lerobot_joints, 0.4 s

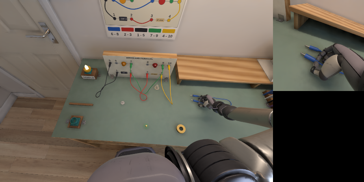R joints 135 81 -20 89 -103 22 61, 372 -445 -3, 24 44 -87, 89 -46 0, 0, tips 16 28 89, 16 43 91, 5 36 59, -8 33 54. Torso joints 827. Base. Head -8 60. Camera 115 -12 683, 50 -7 -87, -14 -99 0
{"j1.pos": 134.7, "j2.pos": 81.3, "j3.pos": -19.7, "j4.pos": 88.8, "j5.pos": -103.1, "j6.pos": 22.4, "j7.pos": 60.9, "grip.pos": 0, "thumb_x.pos": 15.7, "thumb_y.pos": 28.3, "thumb_z.pos": 89.3, "index_x.pos": 16.4, "index_y.pos": 43.4, "index_z.pos": 90.6, "middle_x.pos": 4.9, "middle_y.pos": 36.3, "middle_z.pos": 59.5, "ring_x.pos": -8.3, "ring_y.pos": 33.4, "ring_z.pos": 53.5, "t1.pos": 826.5, "forward.pos": 0.0, "left.pos": 0.0, "turn_left.pos": 0.0, "pan.pos": -8.3, "tilt.pos": 59.9}

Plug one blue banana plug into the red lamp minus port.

{"j1.pos": 136.6, "j2.pos": 79.2, "j3.pos": -22.9, "j4.pos": 90.0, "j5.pos": -100.2, "j6.pos": 23.7, "j7.pos": 59.8, "grip.pos": 1, "thumb_x.pos": 15.7, "thumb_y.pos": 34.0, "thumb_z.pos": 87.6, "index_x.pos": 17.4, "index_y.pos": 37.8, "index_z.pos": 88.0, "middle_x.pos": 5.9, "middle_y.pos": 36.4, "middle_z.pos": 54.7, "ring_x.pos": -8.3, "ring_y.pos": 33.4, "ring_z.pos": 50.0, "t1.pos": 826.4, "forward.pos": 0.0, "left.pos": 0.0, "turn_left.pos": 0.0, "pan.pos": -8.4, "tilt.pos": 59.9}
